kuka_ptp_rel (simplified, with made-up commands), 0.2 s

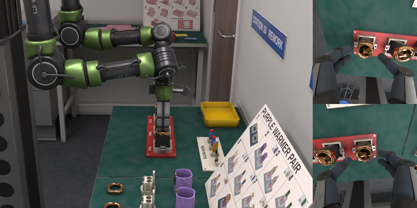R joints -9 -4 102 38 -91 101, 431 -105 107, 0 -3 -100, 1 -100 3, 62, tips 0 -40 146, 12 39 146, -12 39 146. L joints -7 -5 102 38 -91 101, 431 116 108, 0 4 -100, 1 -100 -4, 62, tips 0 40 145, 12 -39 146, -12 -39 146. Torso joints 741. Base. Camera 410 -1378 706, 0 92 -39, 100 1 1

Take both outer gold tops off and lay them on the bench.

R: PTP_REL {A1 0.01, A2 0.18, A3 -2.00, A4 -0.01, A5 1.43, A6 -1.12}
R: GRIP(62.1)
L: PTP_REL {A1 0.02, A2 -0.03, A3 -1.98, A4 -0.01, A5 1.58, A6 -1.24}
L: GRIP(62.2)
